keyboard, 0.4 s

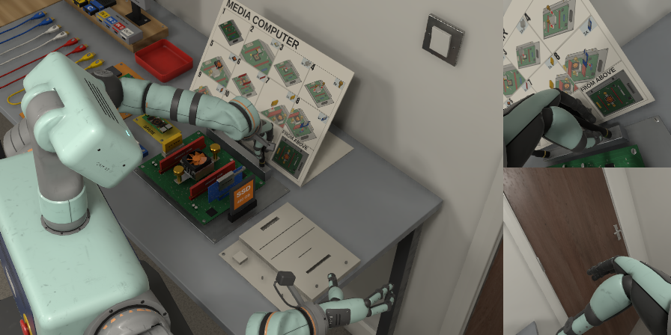R 194 1049 740, 34 34 87, 94 -11 -33, 81, tips 13 -10 103, 18 89 104, 3 90 105. L 36 1221 1230, 1 100 -1, -42 -1 -91, 14, tips 13 -26 104, 18 -53 105, 3 -53 105. Base. Camera 1306, 1 72 69, 100 -1 0

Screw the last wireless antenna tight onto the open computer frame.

R> d1 L> d2 w1 q37 x9 thumb 0 -5 0 index -1 5 0 middle 0 5 0
